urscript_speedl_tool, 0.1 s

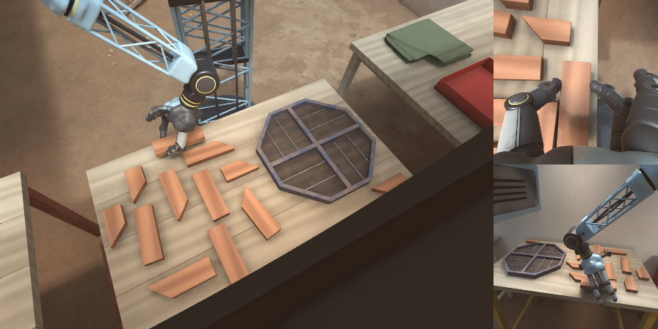R -263 724 485, -53 81 -25, -46 -3 89, 49, tips 0 -37 175, 30 108 170, 0 35 177, -30 108 170. Base. Camera 1586, 1 88 48, 100 -1 0

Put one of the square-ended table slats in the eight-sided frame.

speedl(in_tool([0.034, 0.012, -0.046, 0.00, 0.00, 0.00]), a=5)
rq_move(197)
set_thumb([0.000, 0.000, 0.000])
set_index([0.000, -0.027, 0.015])
set_middle([0.000, 0.000, 0.000])
set_ring([0.000, -0.027, 0.015])
set_base([0.000, 0.000, 0.00])
